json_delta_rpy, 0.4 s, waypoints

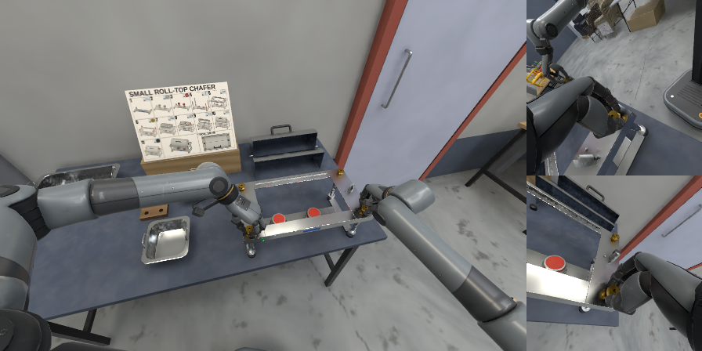R 591 -294 188, 1 1 -100, 100 1 1, 16, tips 16 30 123, 25 62 124, 6 63 124, -14 42 57. L 457 97 190, 1 1 -100, 19 98 1, 15, tips 18 -32 123, 25 -60 123, 6 -67 124, -14 -43 57. Base. Camera 128 10 778, 70 8 -71, 12 -99 0

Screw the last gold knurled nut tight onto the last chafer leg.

{"right": {"position": {"x": 1.8, "y": -0.9, "z": -1.1}, "rotation": {"roll": 0.0, "pitch": 0.1, "yaw": -0.3}, "grip": 0.01, "thumb": {"thumb_x": 8.1, "thumb_y": 28.3, "thumb_z": -11.3}, "index": {"index_x": -1.0, "index_y": -11.2, "index_z": -3.9}, "middle": {"middle_x": 0.0, "middle_y": -14.6, "middle_z": -6.7}, "ring": {"ring_x": 0.2, "ring_y": -0.7, "ring_z": 0.6}}, "left": {"position": {"x": 3.0, "y": -2.0, "z": -1.3}, "rotation": {"roll": 0.1, "pitch": -0.2, "yaw": 2.7}, "grip": 0.20, "thumb": {"thumb_x": -0.2, "thumb_y": 1.5, "thumb_z": 0.1}, "index": {"index_x": 0.0, "index_y": -2.2, "index_z": 0.0}, "middle": {"middle_x": 0.0, "middle_y": -2.2, "middle_z": 0.0}, "ring": {"ring_x": 0.1, "ring_y": 0.4, "ring_z": 0.0}}}
